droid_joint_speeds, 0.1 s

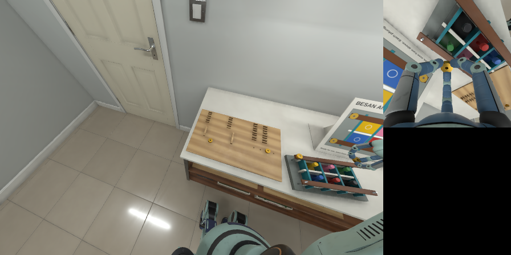R joints 40 37 75 7 61 -153, 442 -382 936, 0 0 -100, -34 94 0, 18, tips 0 -17 145, 13 7 145, -16 9 145. Torso joints 239. Base. Head 19 58. Camera 40 233 1473, 51 18 -84, 33 -94 0

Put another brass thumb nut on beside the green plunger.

[0.14, 0.54, -0.87, -0.02, 0.31, -0.65, 0.98, 0.000, 0.000, 0.000, 0.000, 0.000, 0.000, 0.000, 0.000, 0.000, 0.000, 0.000, 0.000, 0.00, 0.00, 0.00]
